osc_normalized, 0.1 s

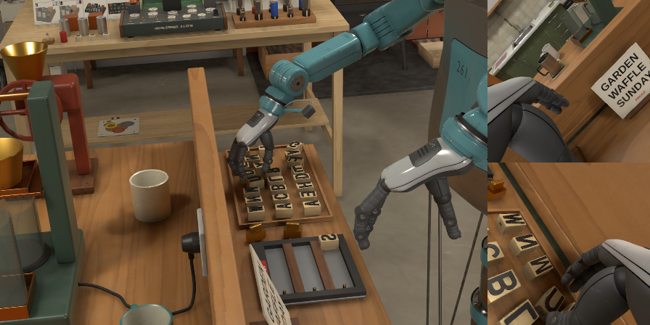R 414 -405 50, 0 -1 -100, 98 19 0, 39, tips 15 20 124, 21 74 125, 4 75 125. L 416 341 312, 0 0 -100, -97 26 0, 96, tips 15 12 123, 21 -106 124, 4 -106 125. Base. Camera 834 1122 853, -23 -87 -44, -96 28 -5

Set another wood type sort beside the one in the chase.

[0.001, 0.003, -0.031, 0.000, 0.000, 0.000, 0.18, 0.000, 0.000, 0.000, 0.000, 0.000, 0.000, 0.000, 0.000, 0.000, 0.000, 0.000, 0.000, 0.000, 0.000, 0.000, -1.00, 0.000, 0.000, 0.000, 0.000, 0.000, 0.000, 0.000, 0.000, 0.000, 0.000, 0.000, 0.000]
